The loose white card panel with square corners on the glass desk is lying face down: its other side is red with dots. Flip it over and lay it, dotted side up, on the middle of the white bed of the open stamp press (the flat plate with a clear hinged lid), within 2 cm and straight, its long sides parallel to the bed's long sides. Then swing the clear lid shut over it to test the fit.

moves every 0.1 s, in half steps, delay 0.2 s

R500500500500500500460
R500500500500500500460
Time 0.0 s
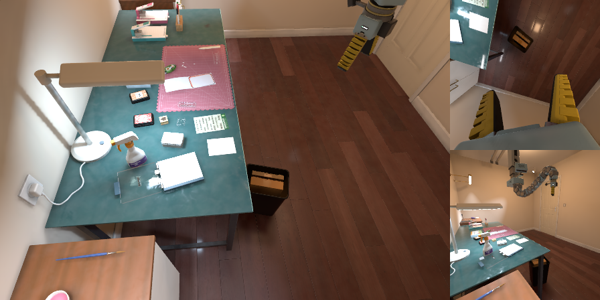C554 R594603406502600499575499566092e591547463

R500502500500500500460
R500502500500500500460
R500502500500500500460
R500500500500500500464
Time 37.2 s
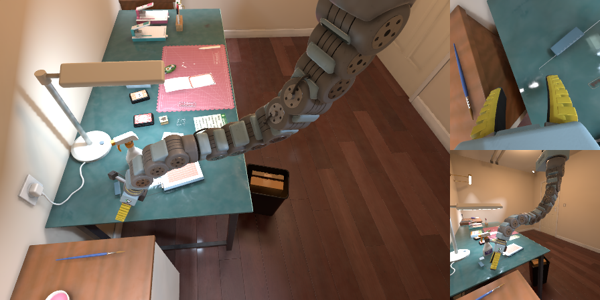C554 R407718340454586480498521598074e490656371

R449494559518472511500
R449488559518474511500
R458492550515478510500
R473496537511484507500
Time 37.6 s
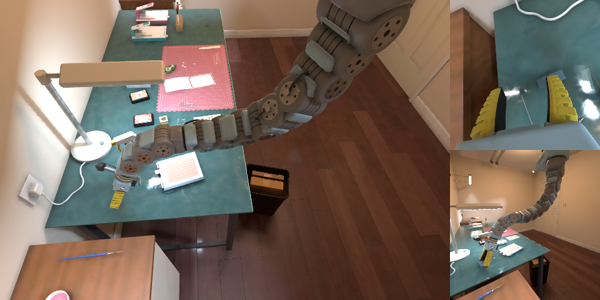C554 R394716353451585480475508596074e481651375

R485496519506492505500
hold
hold
hold
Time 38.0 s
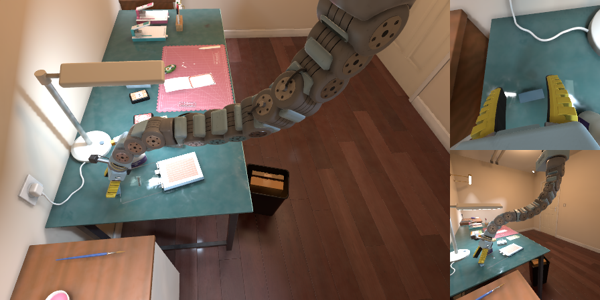C554 R389716360449584481465501594074e478649377

hold
hold
R500520500
R502540499
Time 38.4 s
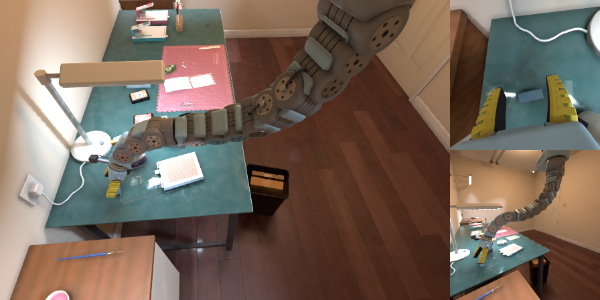C554 R389716359449584481465500594074e478649376

R502540501
R503530503
R500522500
R501522498
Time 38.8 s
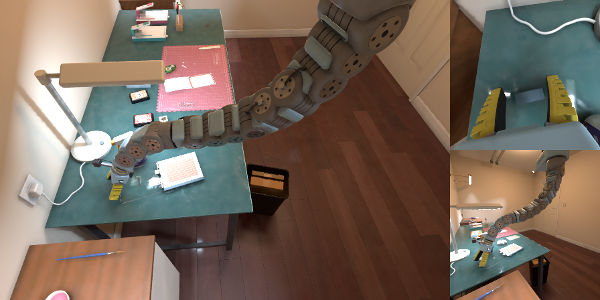C554 R389723360449584481465500594074e477651374

R500512500
hold
hold
R500500500500500500466
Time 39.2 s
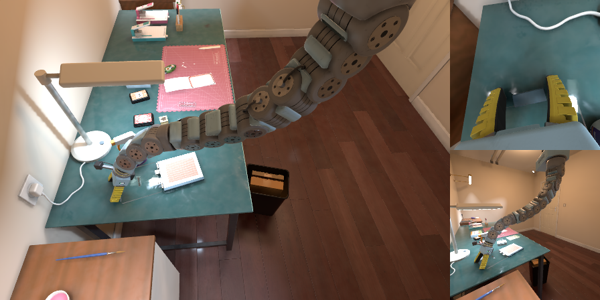C554 R390726360449584481465500594074e476651373

hold
hold
hold
hold
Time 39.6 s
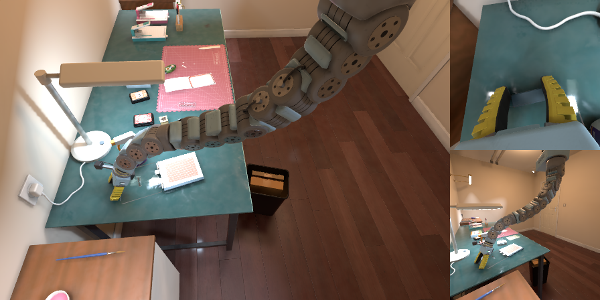C554 R390726360449584481465501594058e476651374

hold
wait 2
R500478500499500504500
R502452501498500509500
R507438504497500511500
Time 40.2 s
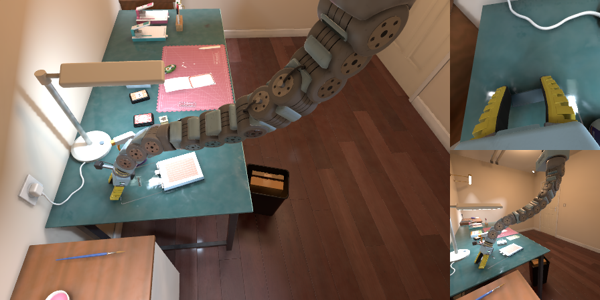C554 R390726360449584480465501594057e477651374

R512434505495500512500
R519428509494500514500
R528428510494498514500
R536428515494498514500
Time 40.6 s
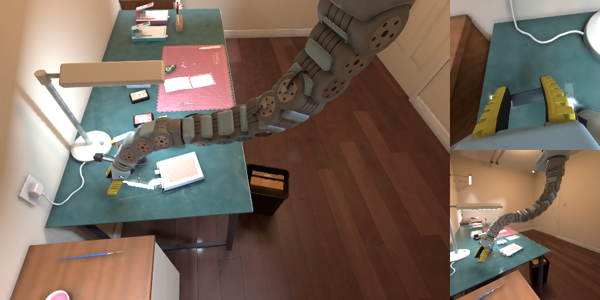C554 R392711361442579479465500594057e487654383

R542432517493500512500
R549438519493498512500
R554444522493498512500
R561452524495500510500
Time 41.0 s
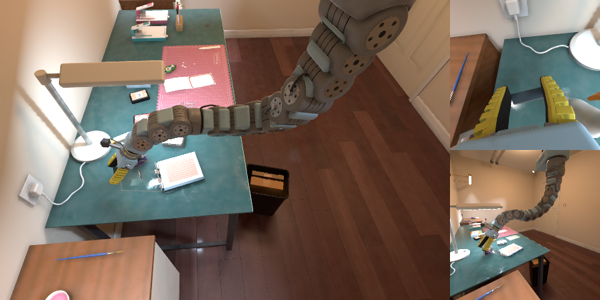C554 R401695364434572476465499594057e501654394

R566458526495500510500
R569466528495500510500
R573474528494498508500
R576482530494500508500
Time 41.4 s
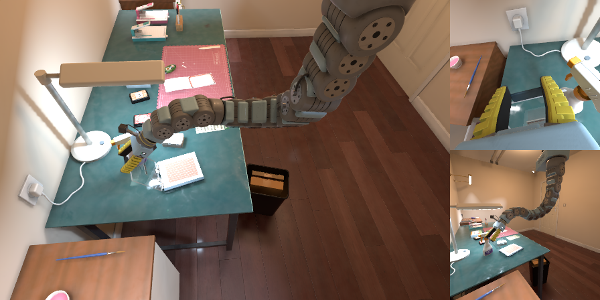C554 R415684369428564474465499594057e517655404

R578490531494500508500
R578500531497500505500
R578510531
R576520530499500498500
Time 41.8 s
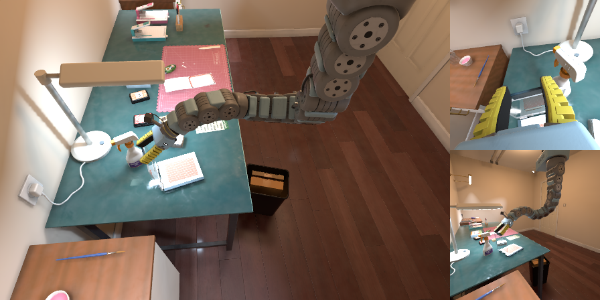C554 R432679375423557471465500594057e537655412

R575526528
R572536527
R570544525
R566552524
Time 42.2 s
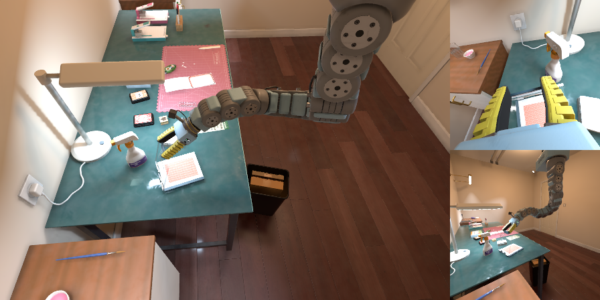C554 R449683382423557472465499594057e556653416

R561560522501498496500e559504501
R553568518502498491500e547520488
R546570514503500489500e533518490
R537568512505500488500e522510498
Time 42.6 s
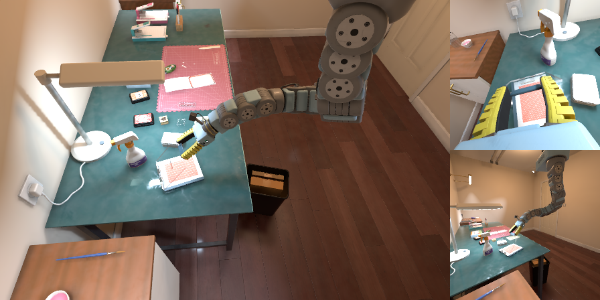C554 R463694388424558472465500594056e570654417

R530566510503500489500e509514502
R521560508503500489500e502518499
R514554504503498489500e496520495
R507548504503498491500e491520497
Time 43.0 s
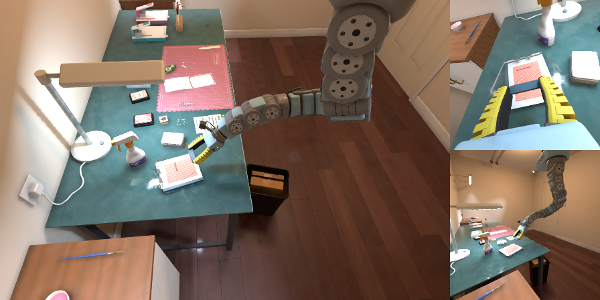C554 R472708390427563473465500594054e574656416

R505542503503500491500
R504534501503500491500
R502530499
R500530500503500495500
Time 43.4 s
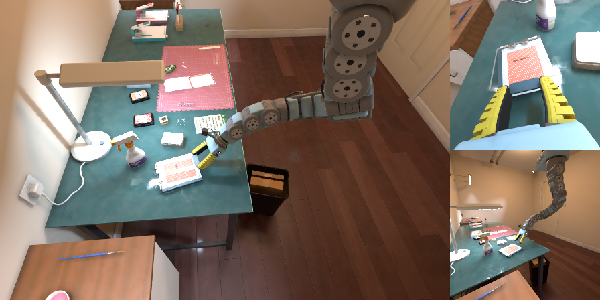C554 R474718391431568474465500594055e573660415

R500528500503500495500
R498516501501500496500
hold
hold
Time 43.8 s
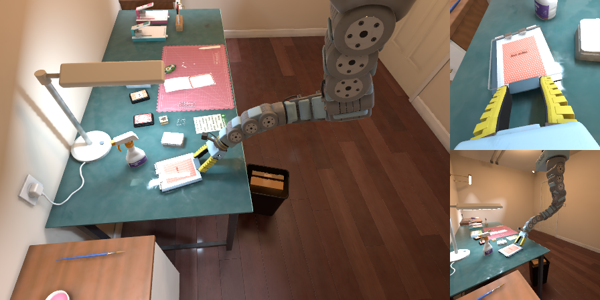C554 R475724391433570475465500594055e572663415

R496504499
R496508499
R496508499
R496506499499500498527
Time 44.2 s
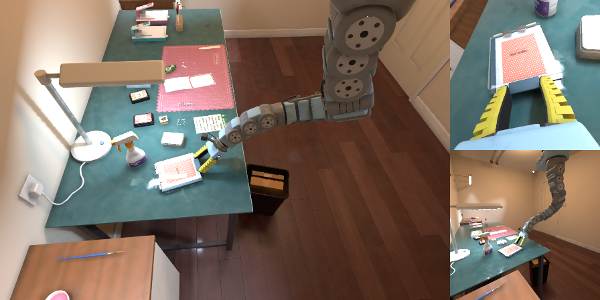C554 R474725391433570475465500594055e572663414

hold
hold
hold
hold
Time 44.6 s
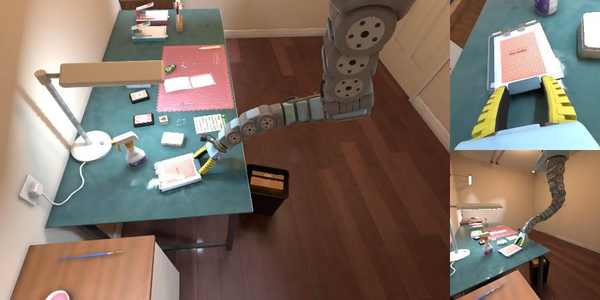C554 R474726391433570475465500594076e571664414

hold
R512480505
R524458510502500499510
R523444508504500493500e510448520
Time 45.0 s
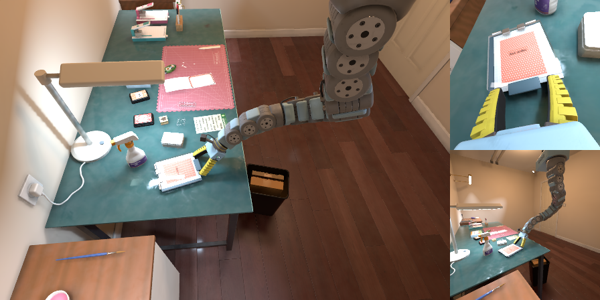C554 R475723392434570475465500594077e572662415

R514436504506500484500e492442517
R509436503504498480505e485458505
R507444502504498480500e485480490
R501460504504498486500e482496489
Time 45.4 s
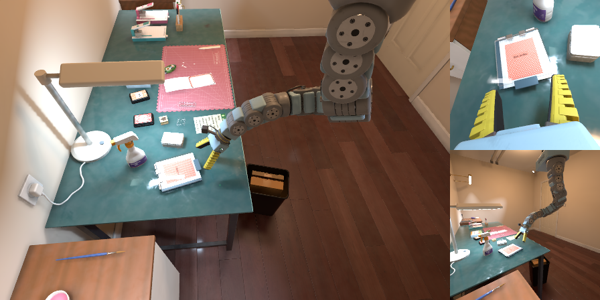C554 R479710393441578478465500594092e573651417

R501484502
hold
R500500500499500498500
hold
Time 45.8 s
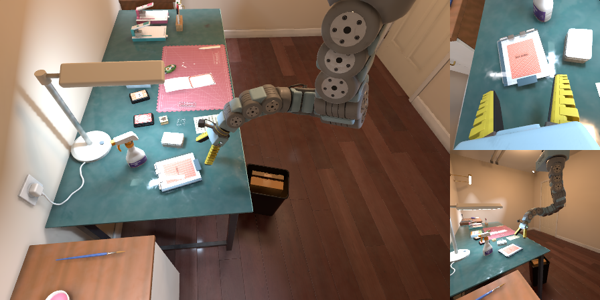C554 R479705393446582480465500594092e571651415

hold
hold
hold
hold
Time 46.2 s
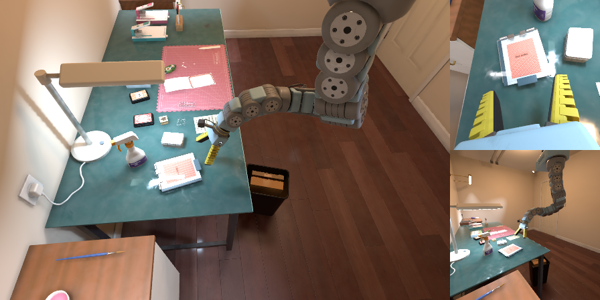C554 R479705393446582480465500594092e571651415

hold
hold
hold
hold
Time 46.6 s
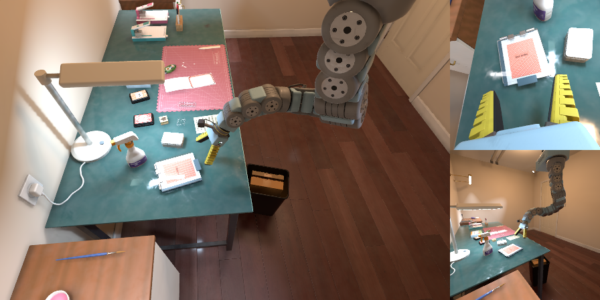C554 R479705393446582480465500594092e571651415

hold
hold
hold
hold
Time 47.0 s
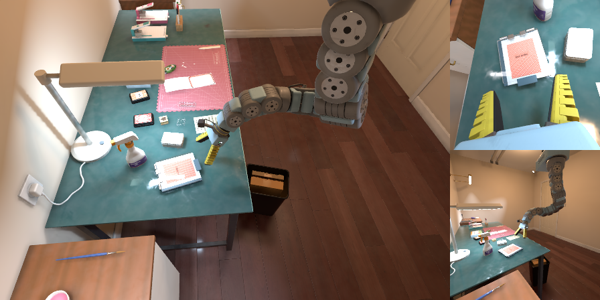C554 R479705393446582480465500594092e571651415

done
